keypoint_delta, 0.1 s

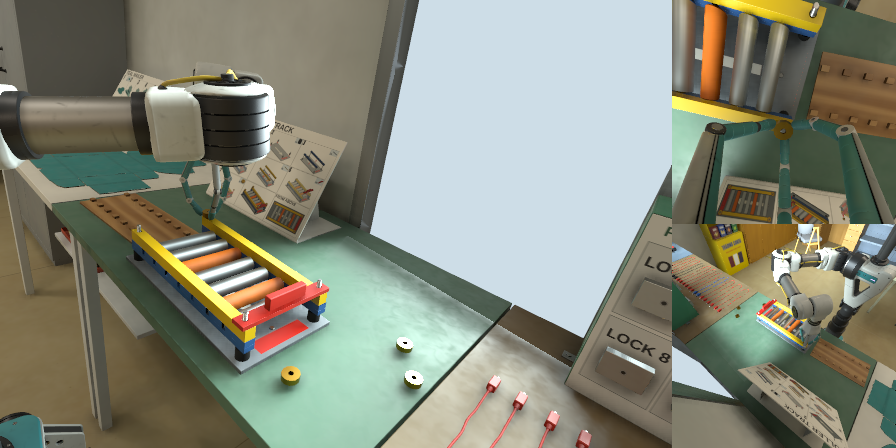R -247 368 841, 0 100 0, -52 0 85, 24, tips 0 -20 198, 15 10 199, -14 10 198. Base. Camera 453, 6 38 92, 99 -16 0

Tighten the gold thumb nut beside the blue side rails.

R500498499508501501493500501t500499500i500500500m499500500 B500500500
